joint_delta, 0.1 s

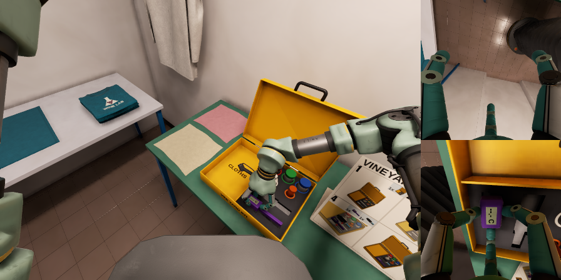R joints 88 34 -125 107 -109 64 -54, 395 -171 69, -18 7 -98, 28 -95 -12, 40, tips 0 -27 146, 25 15 146, -24 14 146. L joints 128 -8 72 90 -4 140 121, 326 453 597, 0 0 -100, 0 -100 0, 142, tips 0 82 147, 71 -41 147, -71 -41 147. Torso joints 489. Base. Head 0 46. Camera 107 0 706, 69 0 -72, 0 -100 0

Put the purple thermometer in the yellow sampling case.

R504489490514460504544485t500516494i482488492m518490492 B500500500 E500500
